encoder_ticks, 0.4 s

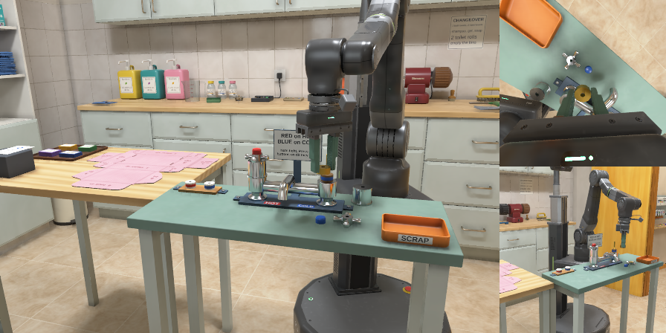R joints 33 28 79 0 74 -51, 433 -320 940, 0 0 -100, 31 -95 0, 30. Torso joints 328. Camera 1239 -562 1175, -96 10 -27, 11 99 -3
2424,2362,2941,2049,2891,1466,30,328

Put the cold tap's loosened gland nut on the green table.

2413,2488,2873,2046,2830,2101,19,328
